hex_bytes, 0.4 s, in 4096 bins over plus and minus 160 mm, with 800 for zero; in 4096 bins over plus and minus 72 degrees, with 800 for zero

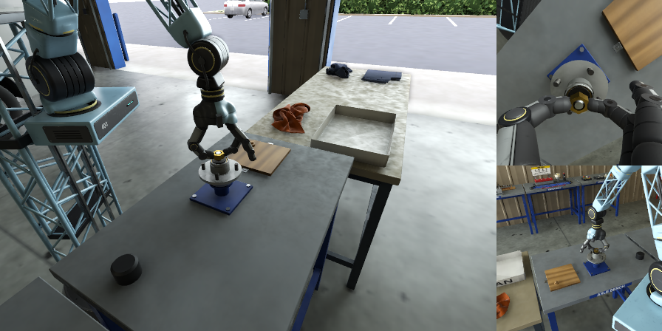R -95 399 654, 0 100 0, 95 0 32, 23, tips 0 -25 156, 30 97 176, 0 22 159, -30 95 177. Camera 545, -1 55 83, 100 2 0

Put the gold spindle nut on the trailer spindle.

8068028017FF801CB3F15800800800800800800800800800800800800
